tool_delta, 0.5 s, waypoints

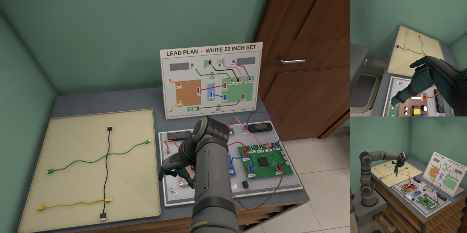R 3 582 193, 14 94 -31, -92 24 30, 61, tips 12 -11 103, 13 89 104, 5 36 62. Base. Camera 1601, 0 81 59, 100 0 0

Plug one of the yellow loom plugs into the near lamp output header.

R529548500575494547501t500500500i500500500m500500500 B500500500
